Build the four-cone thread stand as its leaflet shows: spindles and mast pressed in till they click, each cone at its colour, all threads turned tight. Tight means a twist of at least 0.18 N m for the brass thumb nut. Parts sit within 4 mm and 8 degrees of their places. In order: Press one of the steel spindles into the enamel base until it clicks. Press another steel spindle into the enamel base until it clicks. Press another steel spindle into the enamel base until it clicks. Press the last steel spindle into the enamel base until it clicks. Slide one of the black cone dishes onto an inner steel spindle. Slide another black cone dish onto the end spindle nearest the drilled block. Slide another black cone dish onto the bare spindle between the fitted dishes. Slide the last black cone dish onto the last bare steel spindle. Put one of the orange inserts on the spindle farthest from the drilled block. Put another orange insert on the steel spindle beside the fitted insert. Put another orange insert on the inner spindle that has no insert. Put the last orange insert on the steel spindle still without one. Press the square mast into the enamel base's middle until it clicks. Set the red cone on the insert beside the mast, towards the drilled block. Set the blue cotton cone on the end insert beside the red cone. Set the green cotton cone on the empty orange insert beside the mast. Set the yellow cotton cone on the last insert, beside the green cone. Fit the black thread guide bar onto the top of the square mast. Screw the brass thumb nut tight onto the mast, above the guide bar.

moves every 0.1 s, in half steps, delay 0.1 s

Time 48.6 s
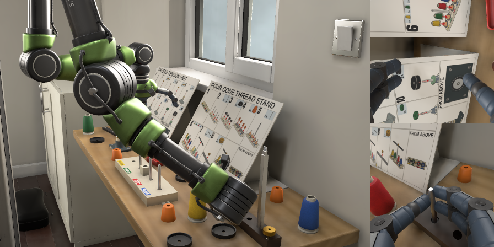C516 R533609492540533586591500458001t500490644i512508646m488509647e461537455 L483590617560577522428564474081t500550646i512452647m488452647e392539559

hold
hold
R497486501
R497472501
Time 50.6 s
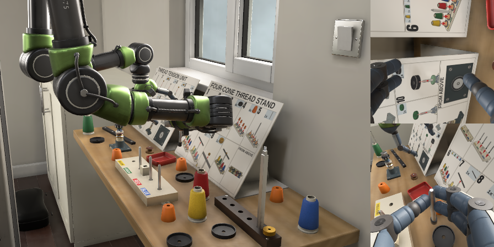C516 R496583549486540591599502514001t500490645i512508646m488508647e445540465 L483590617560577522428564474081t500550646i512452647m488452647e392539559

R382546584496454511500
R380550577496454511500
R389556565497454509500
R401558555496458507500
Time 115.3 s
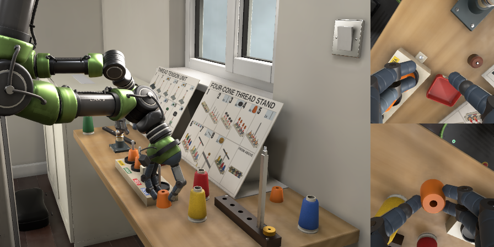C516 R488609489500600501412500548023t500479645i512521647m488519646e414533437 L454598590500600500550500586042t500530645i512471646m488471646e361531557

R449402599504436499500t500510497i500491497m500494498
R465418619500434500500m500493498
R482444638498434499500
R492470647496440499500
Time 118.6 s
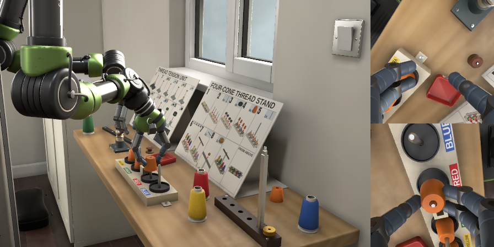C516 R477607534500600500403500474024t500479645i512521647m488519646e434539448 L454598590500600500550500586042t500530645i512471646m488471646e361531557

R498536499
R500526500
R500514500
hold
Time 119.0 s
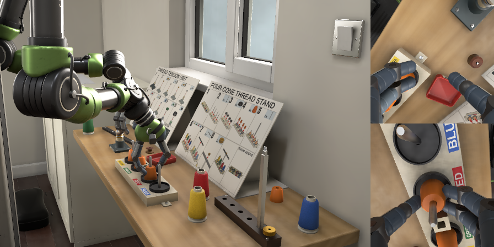C516 R477613534500600500403500474024t500479645i512521647m488519646e434539449 L454598590500600500550500586042t500530645i512471646m488471646e361531557

hold
R500500500t500508497i500491497m500495498
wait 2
Rm500495499
Rt500507498i500493498m500496499
Rt500503499i500497499m500498499
R499502497500498500500t500499500i500501500m500501500
Rt500498500i500502500m500502500
Rt500499500i500501500m500501500
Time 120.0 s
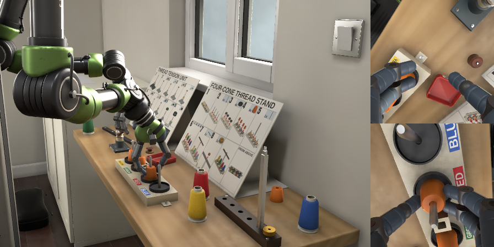C516 R477613534500600500404500474026t500478645i512522646m488520646e434539449 L454598590500600500550500586042t500530645i512471646m488471646e361531557

R499486497502500501500t500499500i500501500m500501500
R498464493502502501500t500495500i500504500m500506500
R504440476504506501500t500491500i500508500m500509500
R511424451504508501500t500493500i500507500
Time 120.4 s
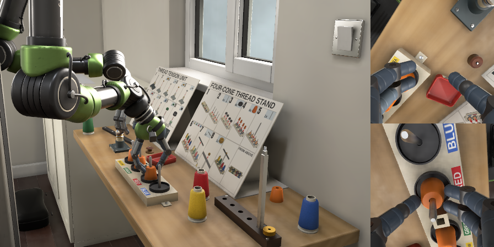C516 R477610533500600501403500474032t500475645i512525646m488523646e434539448 L454598590500600500550500586042t500530645i512471646m488471646e361531557

R533416429504510501500i500504500m500505500
R557416414504512501500m500503500
R586428411506514500500
R606442414506514500500
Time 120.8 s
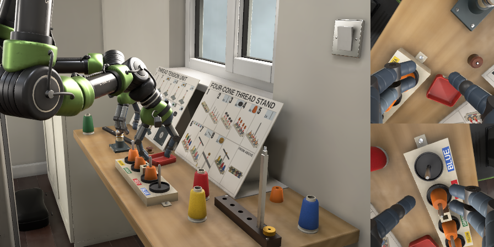C516 R484595520499600504402499481044t500469645i512530646m488530646e428537440 L454598590500600500550500586042t500530645i512471646m488471646e361531557

R622460422506514500500t500499500
R635472432506514500500
R644488446507512498500
R648502456507512498500
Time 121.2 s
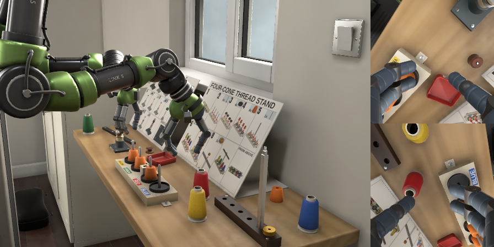C516 R506588507498600509401499489045t500468645i512530646m488530646e420537446 L454598590500600500550500586042t500530645i512471646m488471646e361531557

R652516470507512498500
R653524481509512499500
R652534495509512499500
R647544508511512498500
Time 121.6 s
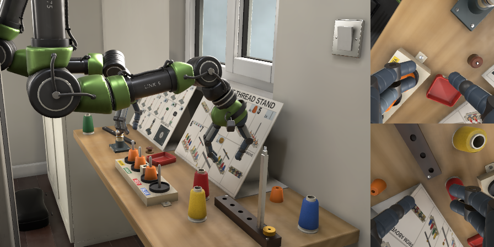C516 R532591502499599514400499496045t500468645i512530646m488531646e433540459 L454598590500600500550500586042t500530645i512471646m488471646e361531557

R641554527511512498500
R632562541511512498500
R613564554511512498500
R588562558510512497500
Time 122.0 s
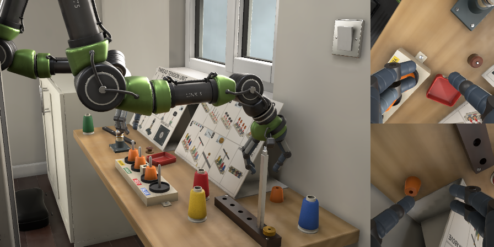C516 R558601506500598521400499504045t500468645i512530646m488531646e455538467 L454598590500600500550500586042t500530645i512471646m488471646e361531557

R555554549507508498500
R528546531505506498500
R509530516
hold
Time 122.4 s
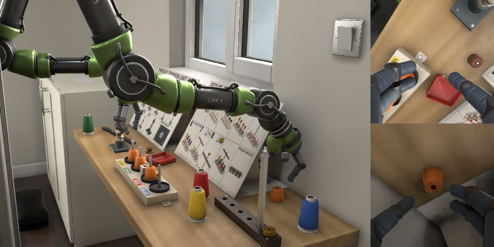C516 R568611514502597525400499509045t500468645i512530646m488531646e470534473 L454598590500600500550500586042t500530645i512471646m488471646e361531557

hold
hold
R498518499
R498534499t500503500i500496500m500496500
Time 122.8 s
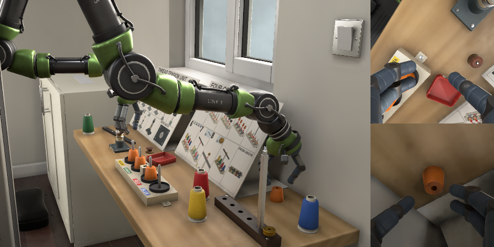C516 R568612514503597526400500509045t500468645i512530646m488531646e471533473 L454598590500600500550500586042t500530645i512471646m488471646e361531557

R496544499t500504500i500495500
R496540499t500504500m500495500
R498532499t500504500i500495500m500496500
R498522499t500504500i500495500m500496500
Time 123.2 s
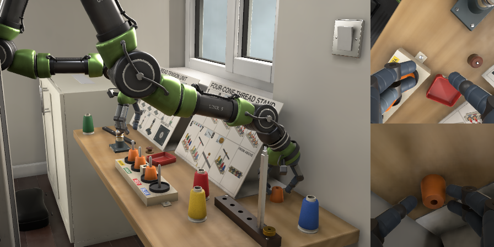C516 R568619514502597526400500509037t500472645i512526646m488526646e473532474 L454598590500600500550500586042t500530645i512471646m488471646e361531557

R498512499t500504500i500495500m500496500
Rt500504500i500495500m500496500
Rt500504500i500495500m500496500
Rt500499500i500501500m500496500
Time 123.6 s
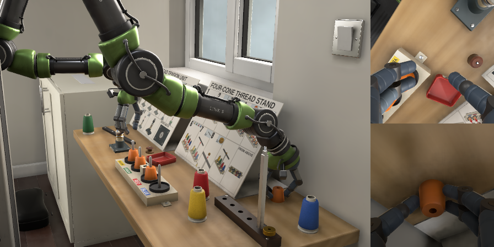C516 R568622514503597526400500509028t500476645i512521647m488522646e475532475 L454598590500600500550500586042t500530645i512471646m488471646e361531557

Rm500496500
Rt500502499i500497499m500499499
Rt500508498i500494498m500498499
Rm500498499
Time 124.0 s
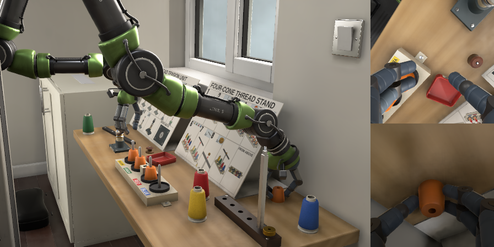C516 R568622514503597526400500509028t500475645i512521646m488520646e475532475 L454598590500600500550500586042t500530645i512471646m488471646e361531557

Rt500508498i500494499m500496499
R498496499m500495499
R496482494500498500500i500493498
R489462488500496500500
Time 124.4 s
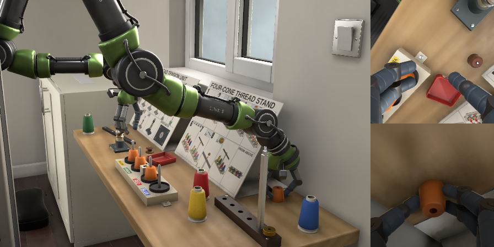C516 R568621514502597526400500509026t500477645i512521647m488520646e475532475 L454598590500600500550500586042t500530645i512471646m488471646e361531557

R474438472500494500500
R453420458499492502500
R430408451497488501500t500507498
R414404454497486501500t500509498i500492498m500494498
